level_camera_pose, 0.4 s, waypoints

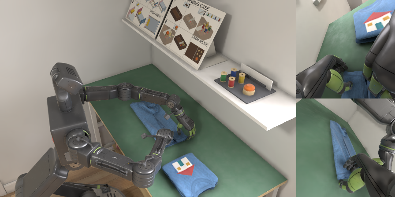R 19 1210 1226, 2 99 15, 13 -15 98, 39, tips 15 20 124, 21 74 125, 4 75 125, -12 75 122, -28 76 109. L 137 1210 1282, -12 99 8, -84 -14 52, 39, tips 15 -20 124, 21 -73 125, 4 -74 126, -12 -75 122, -27 -77 109. Base. Camera 1239, -3 59 81, 100 6 0
R505803556502599515513485598039t500500500i500500500m500500500r500500500l500500500 L534803570488599508416486552039t500500500i500500500m500500500r500500500l500500500 B500500500

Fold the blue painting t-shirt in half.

R505806557502599515513485598040i500499500 L534806571488599508415486551039
